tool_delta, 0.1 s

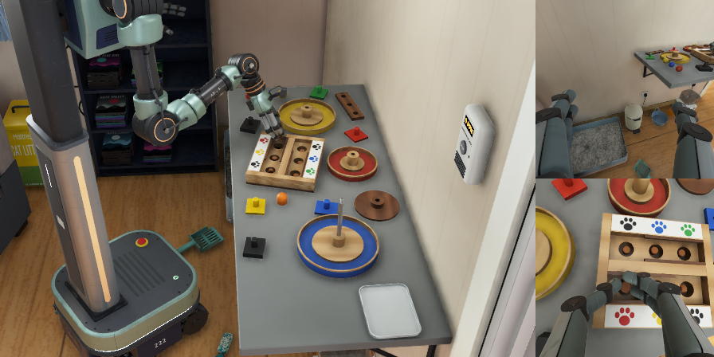R 39 1143 1632, 45 88 -16, -12 -13 -99, 6, tips 0 -13 145, 12 6 146, -12 15 146. L -334 1075 2239, 93 34 -17, -21 8 -98, 126, tips 0 75 145, 12 -74 147, -12 -74 147. Base. Camera 1213, 0 63 78, 100 0 0

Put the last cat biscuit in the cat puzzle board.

R493502512500500500497t500502499i500501500m500498499 L500500500500500500500 B500500500
